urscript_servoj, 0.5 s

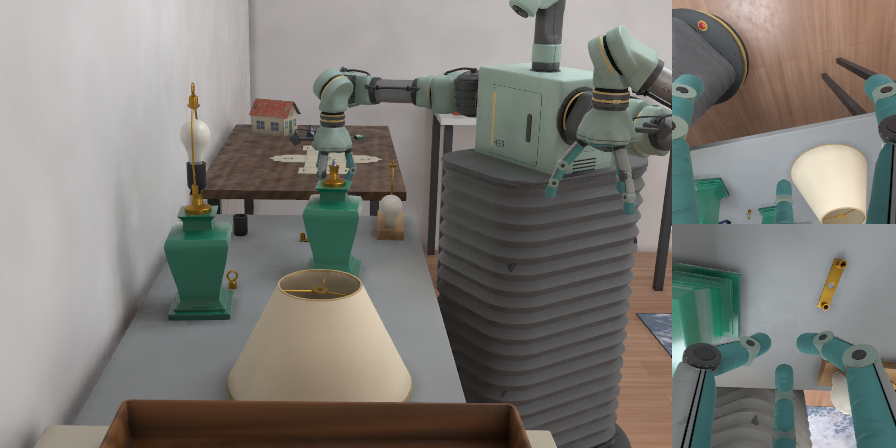R joints 83 62 -75 123 -132 123 -16, 400 -303 891, 0 -1 -100, -83 -55 0, 28, tips 0 -22 147, 19 11 147, -19 11 147. L joints 122 86 -87 122 -140 162 47, 289 437 1037, 0 0 -100, 22 97 0, 142, tips 0 82 147, 71 -41 147, -71 -41 147. Torso joints 278. Base. Camera 1379 1426 1421, -47 -83 -30, -87 50 1
servoj([1.4422, 1.0841, -1.3118, 2.1512, -2.2975, 2.1481, -0.2712]) # right
rq_move(205) # right
set_thumb([0.000, -0.022, 0.147]) # right
set_index([0.019, 0.011, 0.147]) # right
set_middle([-0.019, 0.011, 0.147]) # right
servoj([2.1294, 1.4936, -1.5144, 2.1342, -2.4398, 2.8244, 0.8218]) # left
rq_move(0) # left
set_thumb([0.000, 0.082, 0.147]) # left
set_index([0.071, -0.041, 0.147]) # left
set_middle([-0.071, -0.041, 0.147]) # left
set_torso([0.278])
set_base([0.000, 0.000, 0.0000])

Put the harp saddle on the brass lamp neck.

servoj([1.1287, 1.2739, -1.3011, 2.1618, -2.3451, 1.8312, -0.0694]) # right
servoj([2.1283, 1.4927, -1.5148, 2.1329, -2.4399, 2.8231, 0.8222]) # left
